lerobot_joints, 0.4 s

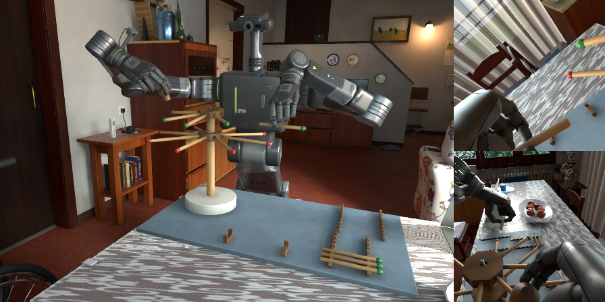R joints 99 44 -68 63 136 -94 -13, 490 -201 410, -51 39 -76, 53 85 8, 30, tips 15 25 125, 24 70 125, 6 69 126, -10 43 56, -22 42 51. L joints 83 45 -56 119 58 -96 54, 485 163 308, 8 1 -100, -99 13 -8, 0, tips 17 -36 106, 19 -56 107, 7 -45 63, -10 -43 56, -22 -42 51. Torso joints 271. Base. Camera 1423 279 476, -93 -27 -24, -28 96 1
{"right_j1.pos": 98.6, "right_j2.pos": 44.2, "right_j3.pos": -68.2, "right_j4.pos": 63.4, "right_j5.pos": 136.0, "right_j6.pos": -94.4, "right_j7.pos": -12.8, "right_grip.pos": 31, "right_thumb_x.pos": 15.3, "right_thumb_y.pos": 24.9, "right_thumb_z.pos": 124.5, "right_index_x.pos": 23.7, "right_index_y.pos": 69.5, "right_index_z.pos": 125.4, "right_middle_x.pos": 6.3, "right_middle_y.pos": 69.4, "right_middle_z.pos": 125.5, "right_ring_x.pos": -9.7, "right_ring_y.pos": 43.5, "right_ring_z.pos": 55.5, "right_little_x.pos": -21.9, "right_little_y.pos": 41.5, "right_little_z.pos": 50.9, "left_j1.pos": 82.8, "left_j2.pos": 44.9, "left_j3.pos": -55.7, "left_j4.pos": 118.8, "left_j5.pos": 58.5, "left_j6.pos": -95.9, "left_j7.pos": 54.0, "left_grip.pos": 0, "left_thumb_x.pos": 17.5, "left_thumb_y.pos": -36.1, "left_thumb_z.pos": 105.8, "left_index_x.pos": 19.1, "left_index_y.pos": -55.9, "left_index_z.pos": 107.3, "left_middle_x.pos": 6.8, "left_middle_y.pos": -44.7, "left_middle_z.pos": 63.1, "left_ring_x.pos": -10.1, "left_ring_y.pos": -43.1, "left_ring_z.pos": 55.8, "left_little_x.pos": -21.9, "left_little_y.pos": -41.6, "left_little_z.pos": 51.1, "t1.pos": 270.6, "forward.pos": 0.0, "left.pos": 0.0, "turn_left.pos": 0.0}

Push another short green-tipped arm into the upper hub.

{"right_j1.pos": 98.7, "right_j2.pos": 44.3, "right_j3.pos": -68.2, "right_j4.pos": 63.6, "right_j5.pos": 136.0, "right_j6.pos": -94.3, "right_j7.pos": -12.6, "right_grip.pos": 16, "right_thumb_x.pos": 15.9, "right_thumb_y.pos": 36.9, "right_thumb_z.pos": 121.7, "right_index_x.pos": 22.6, "right_index_y.pos": 64.4, "right_index_z.pos": 123.8, "right_middle_x.pos": 6.2, "right_middle_y.pos": 63.6, "right_middle_z.pos": 123.8, "right_ring_x.pos": -9.8, "right_ring_y.pos": 42.8, "right_ring_z.pos": 55.8, "right_little_x.pos": -21.5, "right_little_y.pos": 41.5, "right_little_z.pos": 50.9, "left_j1.pos": 101.4, "left_j2.pos": 29.6, "left_j3.pos": -70.3, "left_j4.pos": 116.0, "left_j5.pos": 69.0, "left_j6.pos": -101.7, "left_j7.pos": 72.9, "left_grip.pos": 0, "left_thumb_x.pos": 18.4, "left_thumb_y.pos": -41.9, "left_thumb_z.pos": 102.9, "left_index_x.pos": 19.9, "left_index_y.pos": -51.1, "left_index_z.pos": 104.8, "left_middle_x.pos": 6.8, "left_middle_y.pos": -44.7, "left_middle_z.pos": 63.0, "left_ring_x.pos": -10.3, "left_ring_y.pos": -43.3, "left_ring_z.pos": 55.5, "left_little_x.pos": -21.2, "left_little_y.pos": -40.7, "left_little_z.pos": 51.9, "t1.pos": 269.9, "forward.pos": 0.0, "left.pos": -0.1, "turn_left.pos": 0.0}
